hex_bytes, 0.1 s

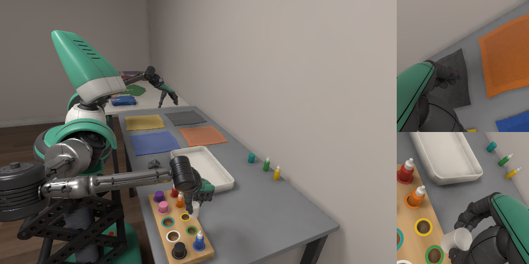R 12 509 530, -1 100 -1, 48 1 88, 25, tips 15 26 124, 23 65 125, 7 66 126, -10 43 56, -22 42 51. L -163 433 1293, 1 100 0, -80 0 -59, 96, tips 15 12 123, 21 -106 124, 4 -106 125, -13 -107 122, -28 -104 102. Base. Camera 1446, 2 43 90, 100 -5 0

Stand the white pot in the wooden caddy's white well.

86974A8497FF7F47C8E52800800800800800800800800800800800800800800800800800800800800800000800800800800800800800800800800800800800800800800800800
